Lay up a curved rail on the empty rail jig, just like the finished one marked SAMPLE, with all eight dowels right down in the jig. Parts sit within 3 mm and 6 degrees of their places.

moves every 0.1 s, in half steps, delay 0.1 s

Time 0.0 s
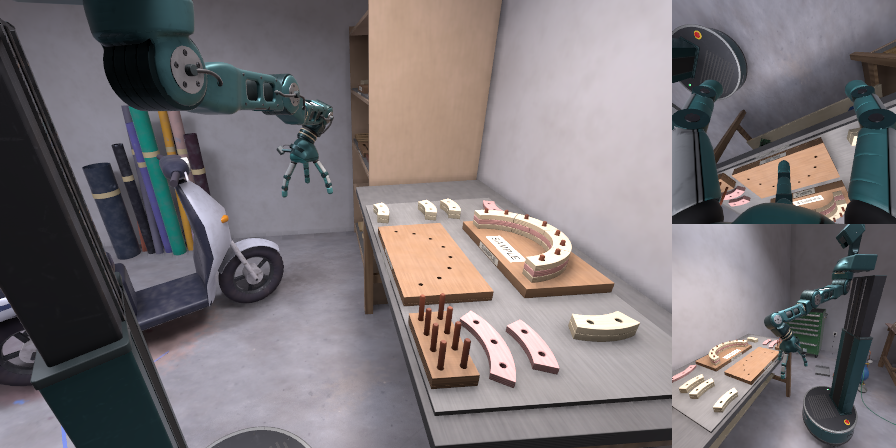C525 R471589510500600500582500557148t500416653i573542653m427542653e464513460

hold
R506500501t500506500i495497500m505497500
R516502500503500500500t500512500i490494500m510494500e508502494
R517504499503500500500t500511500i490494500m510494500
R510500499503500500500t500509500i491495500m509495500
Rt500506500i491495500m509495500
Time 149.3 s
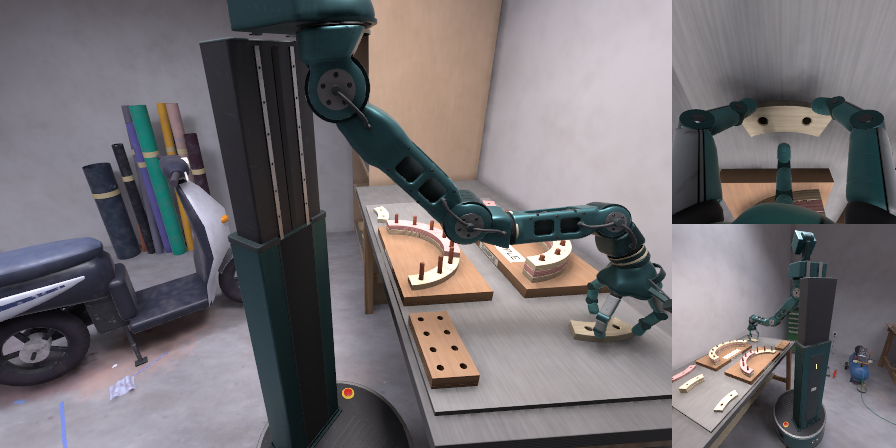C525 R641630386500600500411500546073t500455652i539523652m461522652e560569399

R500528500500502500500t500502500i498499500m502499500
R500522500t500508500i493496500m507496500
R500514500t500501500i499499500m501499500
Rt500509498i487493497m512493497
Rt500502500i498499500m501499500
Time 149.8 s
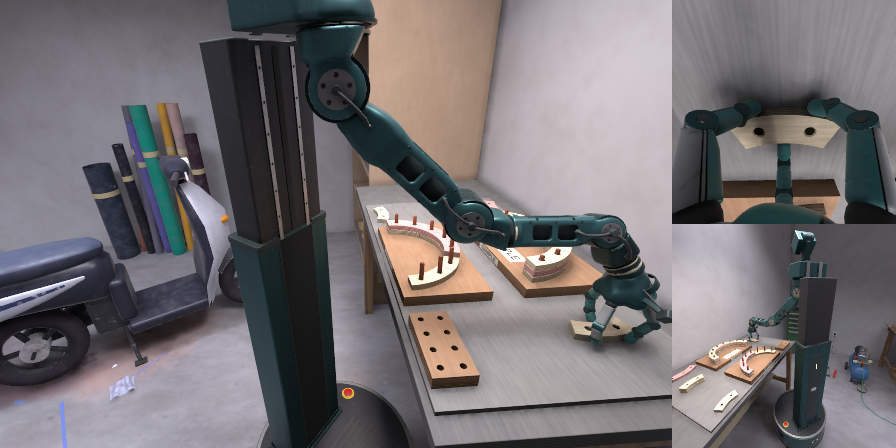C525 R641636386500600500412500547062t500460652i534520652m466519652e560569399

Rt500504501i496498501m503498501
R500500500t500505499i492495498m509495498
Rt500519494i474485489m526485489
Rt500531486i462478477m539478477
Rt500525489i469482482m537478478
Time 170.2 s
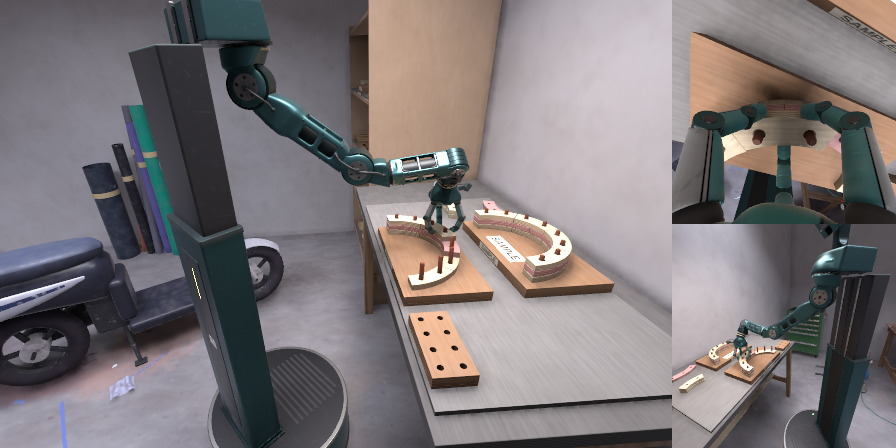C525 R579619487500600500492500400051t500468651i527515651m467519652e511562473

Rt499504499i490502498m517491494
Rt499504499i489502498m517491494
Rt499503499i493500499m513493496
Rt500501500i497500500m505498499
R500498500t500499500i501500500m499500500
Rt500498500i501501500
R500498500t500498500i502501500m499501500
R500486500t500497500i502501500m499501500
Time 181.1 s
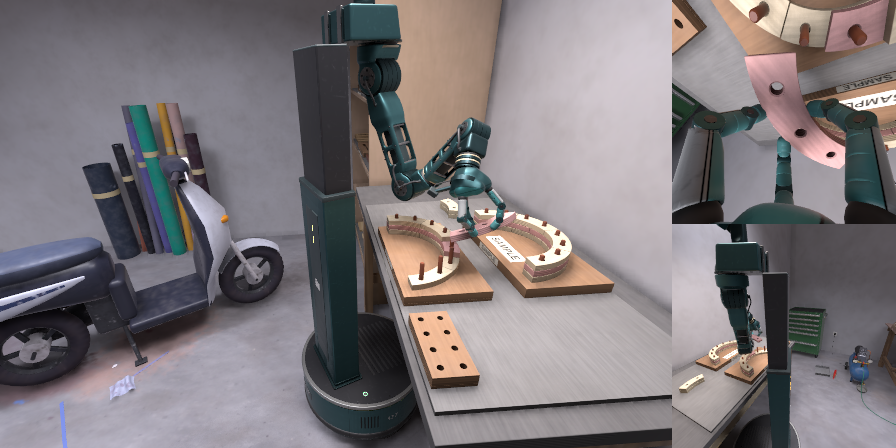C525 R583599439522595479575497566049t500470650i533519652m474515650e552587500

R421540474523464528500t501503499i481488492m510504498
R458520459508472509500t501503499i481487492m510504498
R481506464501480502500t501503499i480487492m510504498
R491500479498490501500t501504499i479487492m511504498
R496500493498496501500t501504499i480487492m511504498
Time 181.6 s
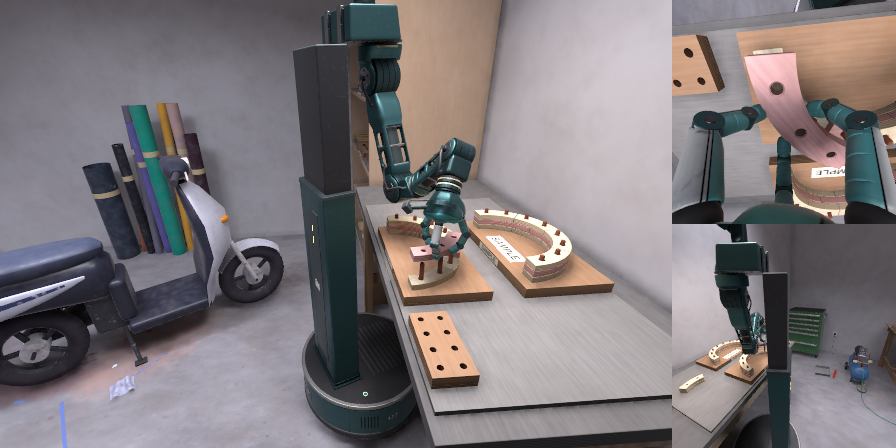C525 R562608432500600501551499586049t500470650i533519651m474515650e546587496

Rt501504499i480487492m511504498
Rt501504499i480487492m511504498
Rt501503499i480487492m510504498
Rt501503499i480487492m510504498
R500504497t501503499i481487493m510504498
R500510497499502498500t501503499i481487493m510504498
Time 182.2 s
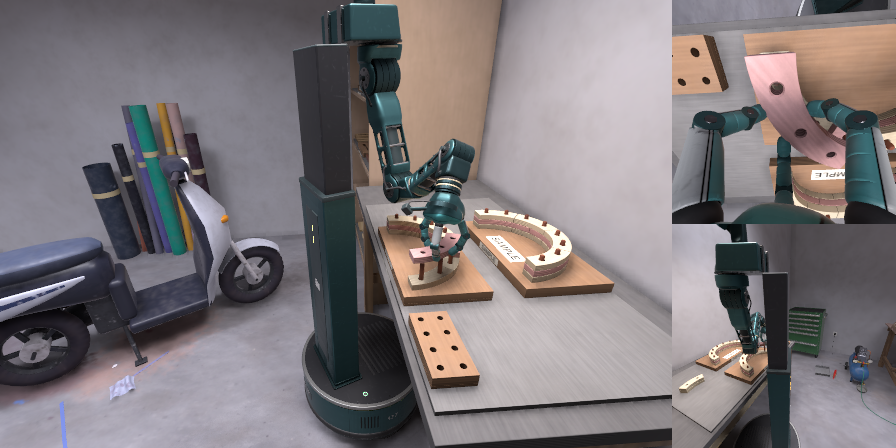C525 R561609432500600500551500586049t500470650i533519651m474515650e546587496

R499514498t501503499i481487492m510504498
R500516500t501503499i481487492m510504498
R499522498t501503499i481487492m510504498
R499528498t501503499i480487492m510504498
R499534498t501503499i480487492m510504498
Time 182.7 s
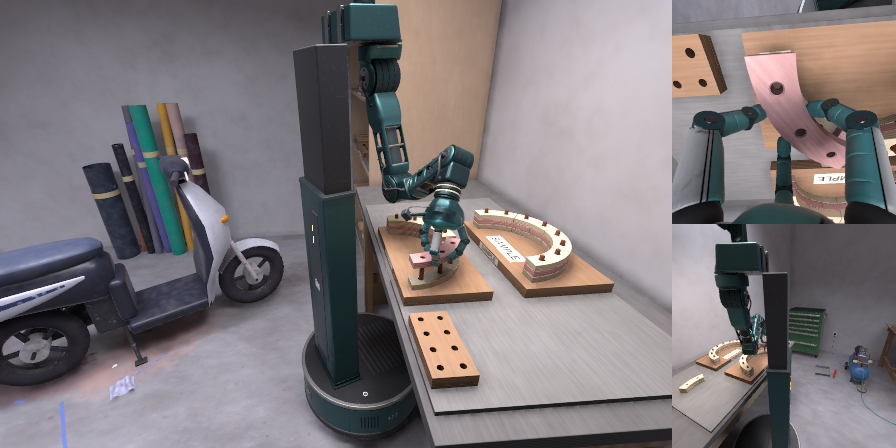C525 R561613431500600500551500586049t500470650i533519651m474515650e545588498

R500538500t501503499i480487492m510504498
R501534502t501503499i480487492m510504498
R501530502t501503499i480487492m510504498
R501520502t501503499i480487492m510504498
R501512502t501503499i480487492m510504498
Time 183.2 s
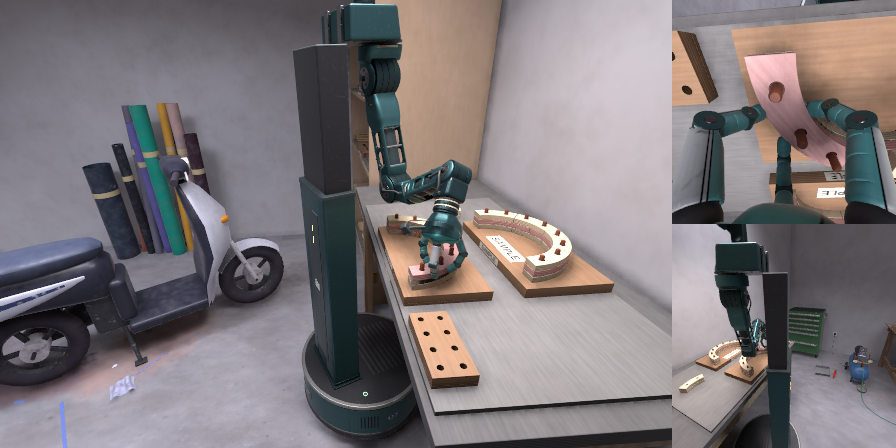C525 R561623431500600500551500586049t500470650i533519651m474515650e543589502

Rt501504499i480487492m510504498
Rt501504499i480487492m510504498
Rt501504499i480487492m510504498
Rt501503499i480487492m510504498
Rt501502499i485490495m507503499
Rt500501500i495497499m503501500
R500498500t500499500i501500500m499500500
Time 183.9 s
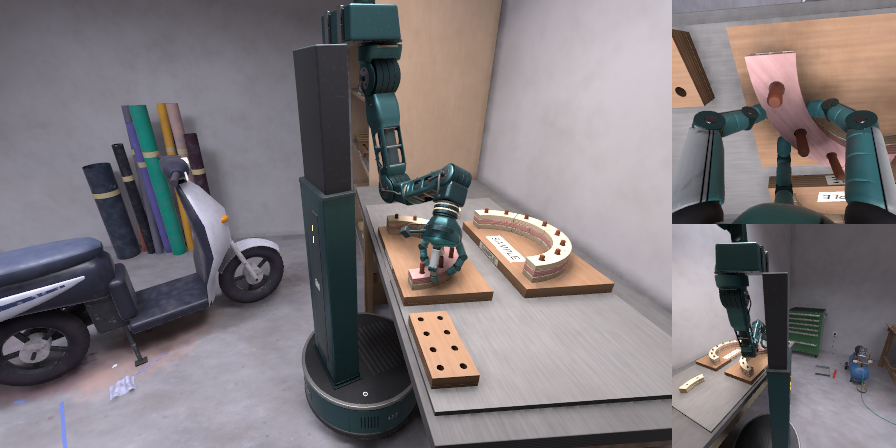C525 R561624431500600500551500586049t500470650i533519652m474515650e543590502

Rm499501500
Rt500498500i501500500m498501500
Rt500497500i501501500m498501500
Rt500492501i504502500m493504501
Rt500490501i507504500m491505501
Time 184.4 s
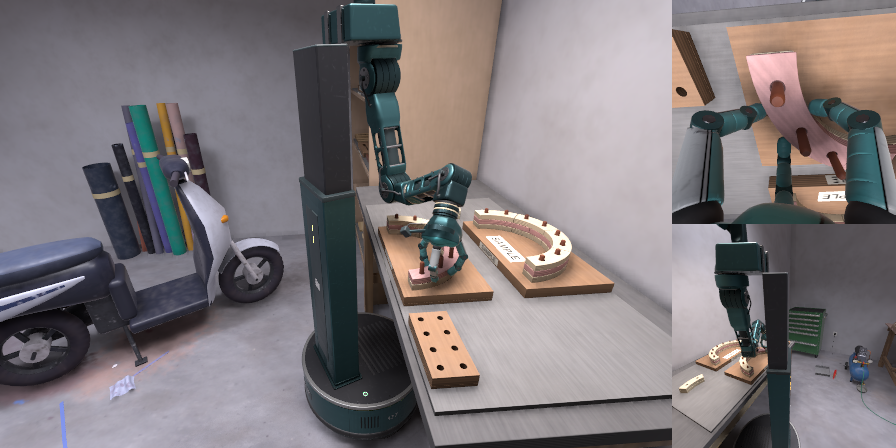C525 R561623431500600500551500586055t500467651i536521652m472516651e543590502

Rt500491501i505503500m491505501
Rt500494501i502501501
R500492500i498499501m497502501e502492499
R498476501e502476499
R500460500i498499500e502462499
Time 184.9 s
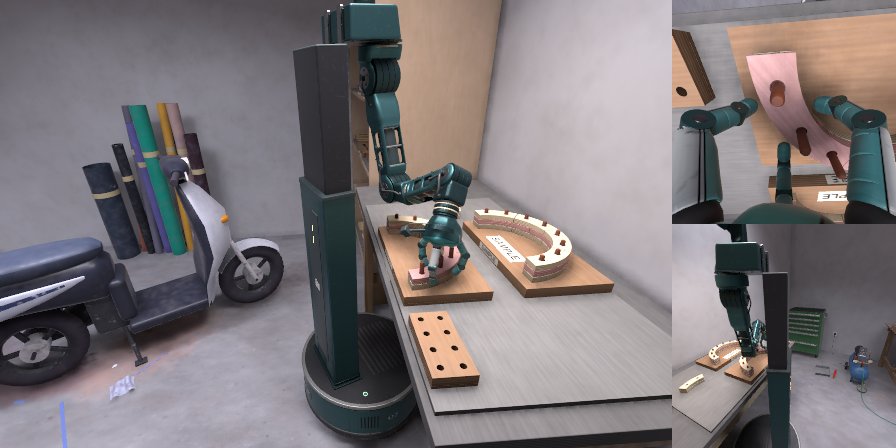C525 R561622431500600500551500586073t500456652i540523653m462522652e543587502

R500454500e500456497
R500454500e502456499
R500464500e500458500
R500478500e498472501
R498494501
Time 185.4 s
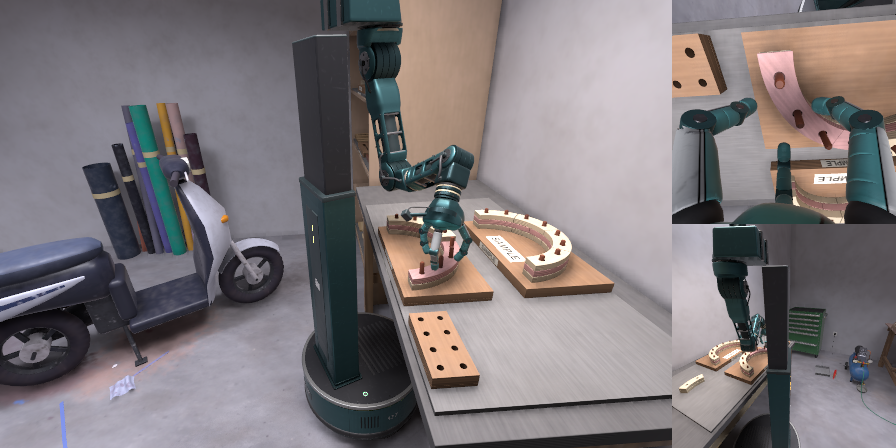C525 R561611431500600500551500586073t500456652i539523653m462522653e543577502

hold
hold
hold
R506492510500498500500
R513486528500492500500
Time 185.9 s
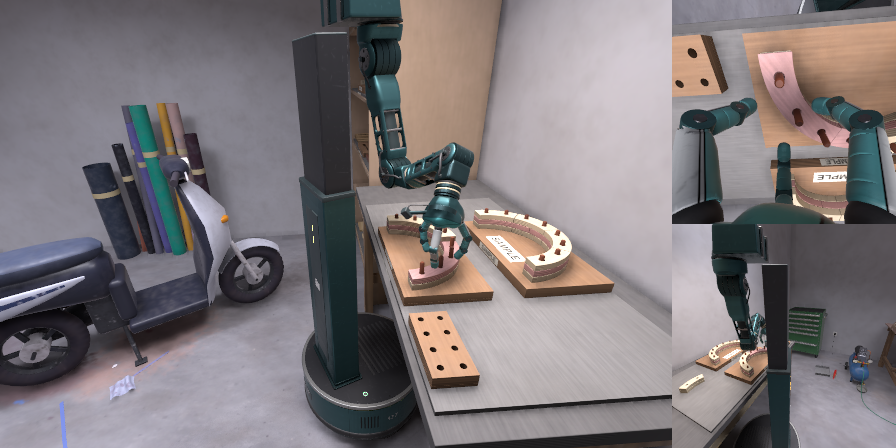C525 R561611431500600500551500586073t500456652i539523653m462522653e543577502

R526490559500484500500
R539498593501476502500
R550500620500470500500
R559500639500464500500
R563500648502462499500
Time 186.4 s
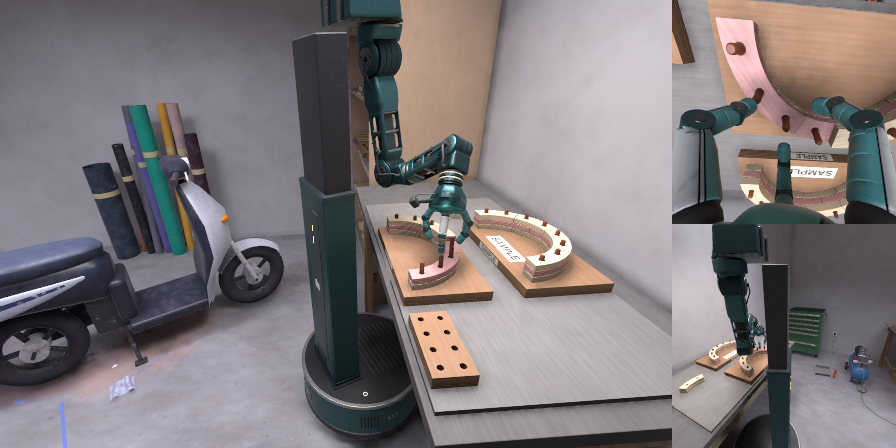C525 R571609454500600499533501594073t500456652i539523653m462522653e538580519

R563500648503462500500
R563500651503462500500
R564502652503462497500
R566502654504462499500
R565502656504462499500
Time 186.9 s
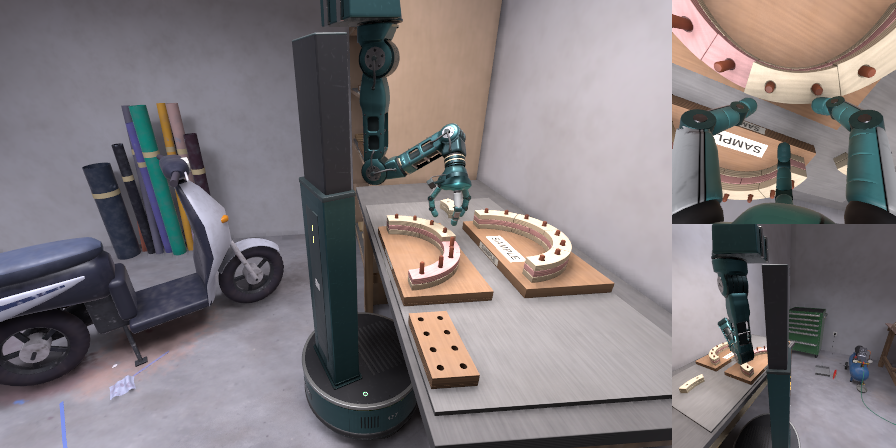C525 R588609494500600498498502600073t500456652i539523653m462522653e530581525

R565508659504462499500
R566518661503462500500
R565540662503462500500
R564554660504462499500
R556550646504466499500
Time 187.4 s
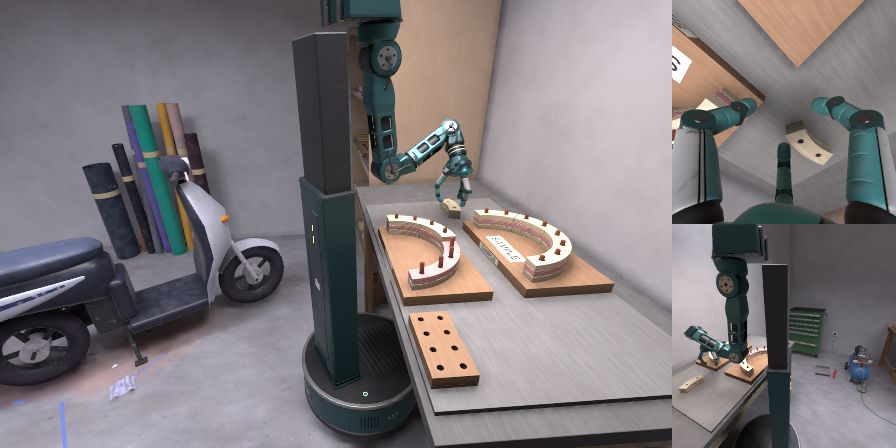C525 R604613533500600498466502594073t500456652i539523653m462522653e540580528

R549534624504472499500
R532516585504482499500
R520506549503490500500
R509500521502494499500
hold
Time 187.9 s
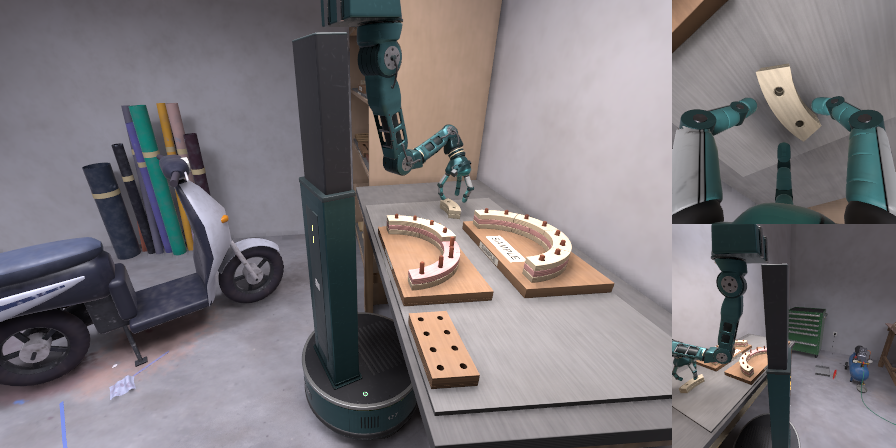C525 R614621561499600499446500584073t500456652i539523653m462522653e552577539

R500500500502500499500
hold
hold
R502510499
R500522497
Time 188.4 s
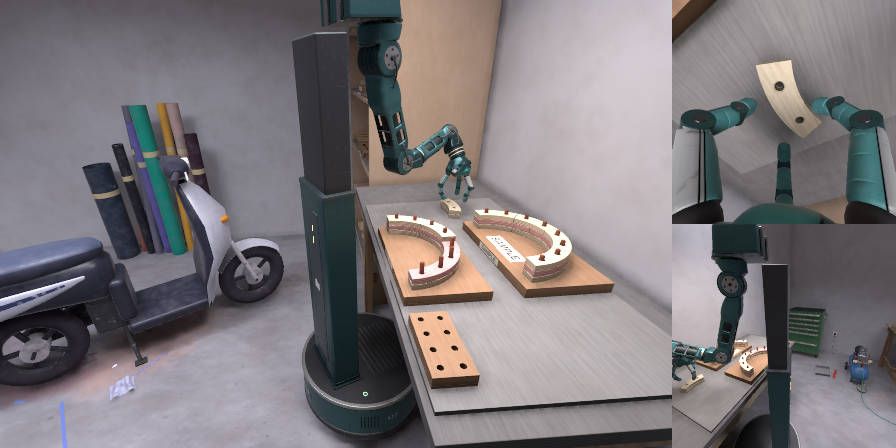C525 R614622562500600500446500584073t500456652i539523653m462522653e552577539

R499532498
R500534500
R500530500
R500524500t500503500i497498500m503499500
R500516500t500508500i493496500m507496500
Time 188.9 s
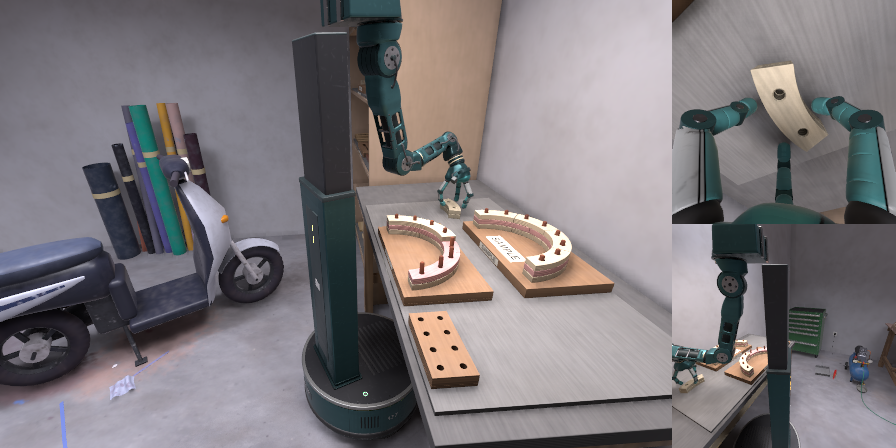C525 R614630561500600500446500584073t500456652i539523653m462522653e551578538

R500510500t500503499i496497499m504498499
Rt500515496i481489494m519489494
Rt500504500i497498500m503498500
Rt500499501m500500501
Rt500509498i482489494m513493496
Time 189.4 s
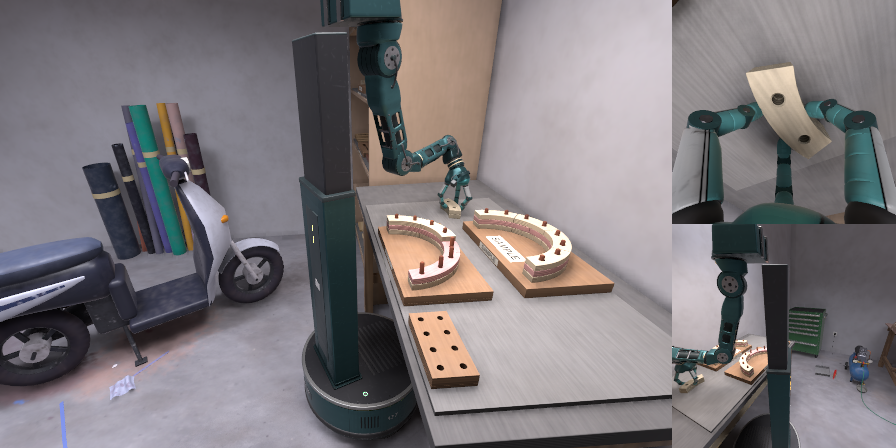C525 R614632561500600500446500584053t500466651i532519652m471517651e551578538

Rt500522492i467481484m529484486
Rt500526489i466480481m532481482
Rt500517493i469482485m524486487
Rt500505498i472484489m513493494
R500498500t500495502i478488494m503500500
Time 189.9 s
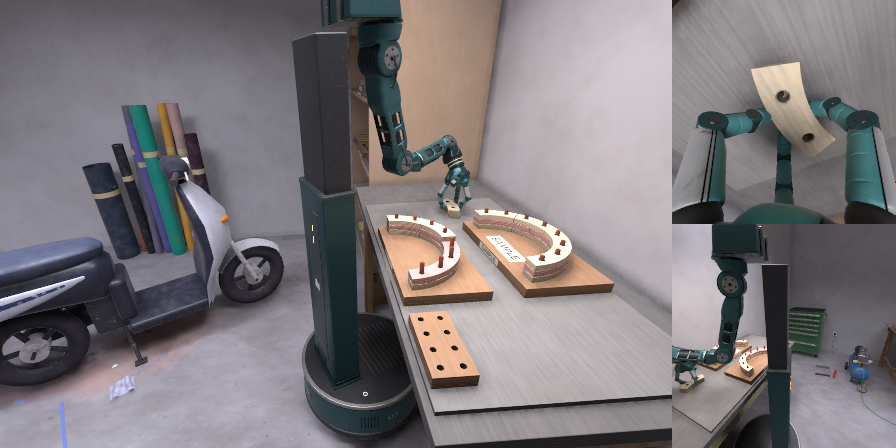C525 R614631561500600500446500584042t500477648i536521652m480512648e551578538

R499484496500502500500t500492503i483490496m499503502
R497464490t500491503i486492497m497506502
R489432462500504500500i488493497m498506501
R479408431500506500500t501500500i488493497m501504500
R467410395500510500500t500506498i483490494m508500498
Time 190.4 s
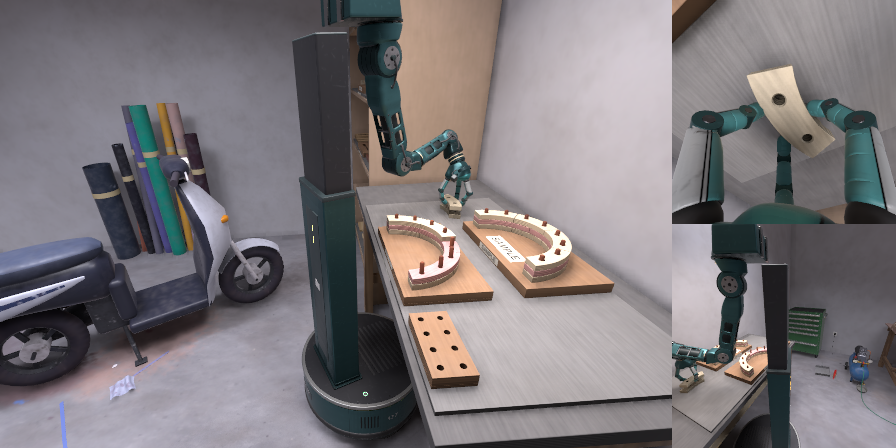C525 R613621556500600500448500585053t500466652i533519653m473516651e548579535

R457430367498514501500t500510497i479488492m515497495
R451460351500516503500t500511496i478487491m516496494
R450486344500516503500m515497495
R449498342498516501500t501508498i480488493m514498496
R450500344497516500500t501507498i481488493m513498496
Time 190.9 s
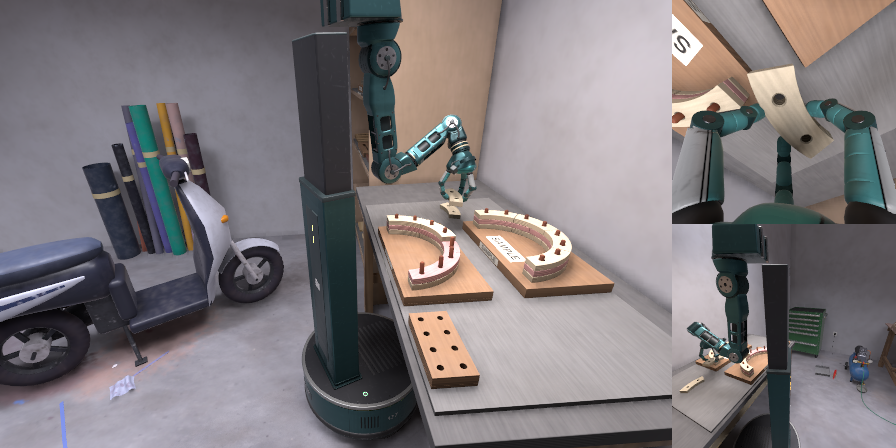C525 R601608518500600501459499591050t500468651i533519652m474515651e535581525

R450502344497518500500m513499496
R450502344497518500500t501506498i481488493m512499497
R450500344496516501500i482489493m511500497
R451500348496516501500i482489493m511500497
R457502364497514500500i482489493m511500497
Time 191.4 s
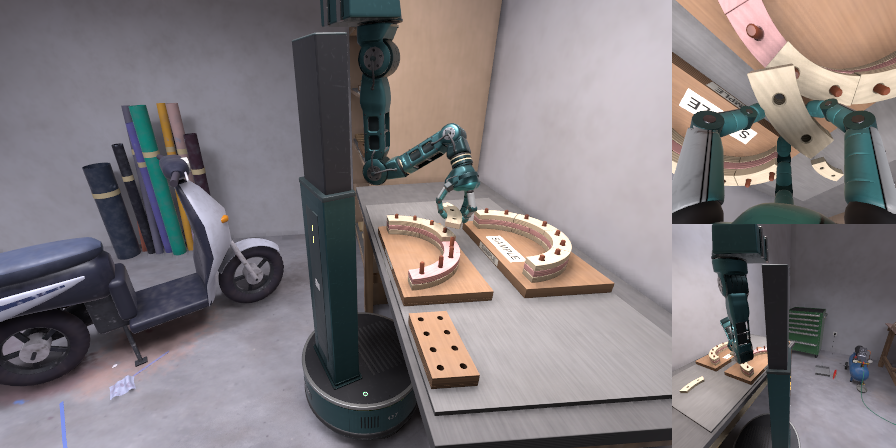C525 R589608481500600501472499596050t500468651i533519652m474515651e533581525

R464500385497512500500i482489493m511500497
R475500420496508501500i482489493m511500497
R487500456497504500500i481488493m511500497
R493500482i481488493m512500497
Ri481488493m512500497
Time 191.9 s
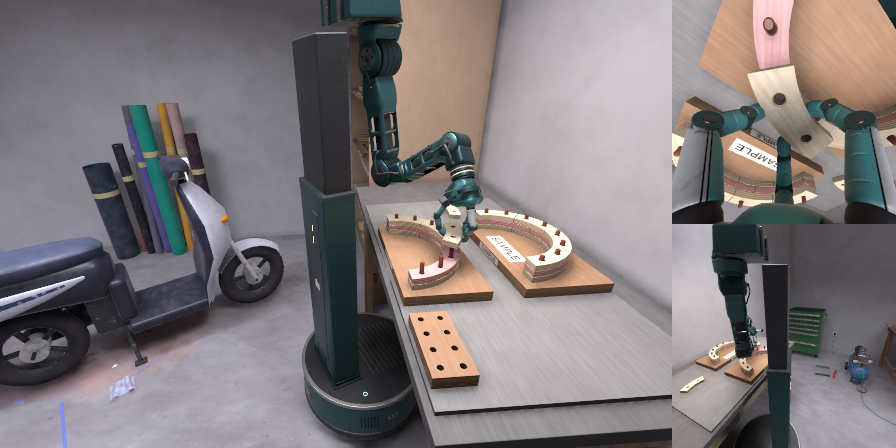C525 R580608455500600501482499598050t500468651i533519652m474515651e539580517

Ri481488493m512501497
R502500499498500501500t501506499i481488493m511501497
R502500499t501505499i481488493m511501497
Rt501505498i481488493m511501497
R500502500500502500500t501505498i482489493m510502497
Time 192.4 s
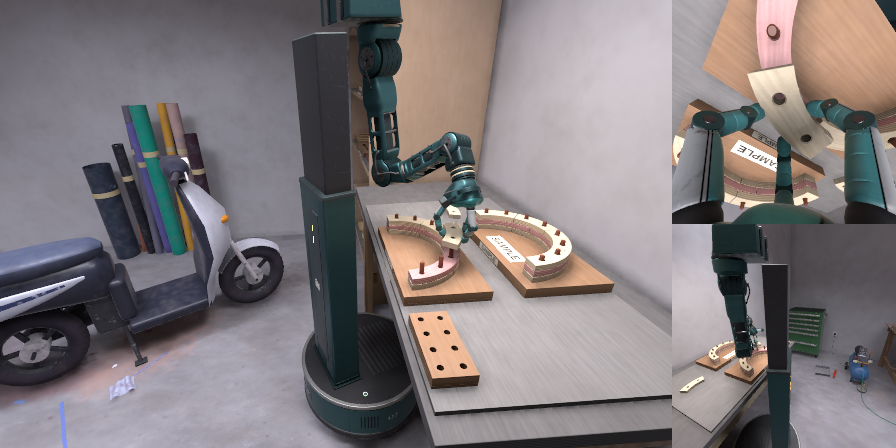C525 R580608454500600500482500598050t500468651i533519652m474515651e539580517

R500508500500506500500t501504499i483489494m510503498
R502516499500508500500t501505499i481488493m511502498
R502518499t501507498i476485490m513501497
R500518500t501507498i478486491m513501497
R499520498t501506498i481487493m512502497
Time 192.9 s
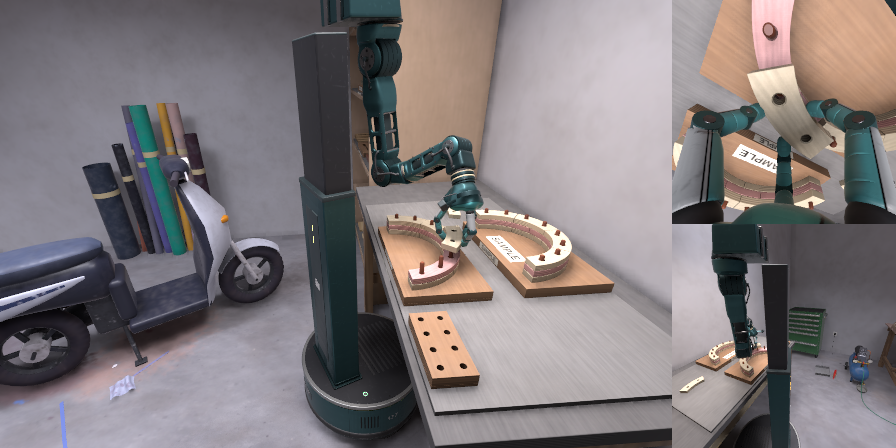C525 R581611454500600500486500599050t500468651i533519652m474515651e539580517

R499526498t501505498i482488493m512502497
R500528500t501505498i482488493m511502497
R500528503i482488493m511502497
R500522503t501506499i480487492m512502497
R500512500t501507498i477485490m514501496
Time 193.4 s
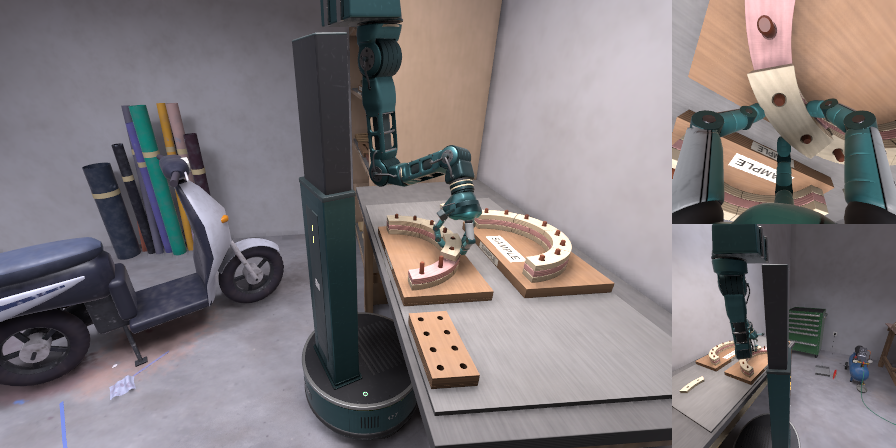C525 R581619454500600500485500599050t500468651i533519652m474515651e537580519

R500504500t501508498i477485490m514501496
Rt501507498i480487492m514501497
Rt501506498i480487492m513502497
Rt501506498i481487492m512502497
Rt501504499i485490495m508499498
Rt500501500i495497499m503501500
R500498500t500499500i501500500m499500500
